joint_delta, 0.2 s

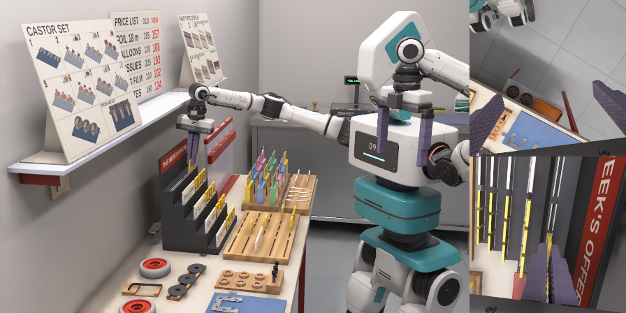R joints 112 46 -100 48 -88 98 -50, 585 -483 258, 11 -9 -99, 77 -62 14, 4. L joints 164 48 -123 93 -43 115 -139, 330 300 444, 0 0 -100, 0 100 0, 128. Torso joints 379. Base. Camera 1277 1258 807, -43 -86 -27, -89 45 -1

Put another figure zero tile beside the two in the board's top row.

R499501500498499499498522 L500499500500500500500500 B500500500
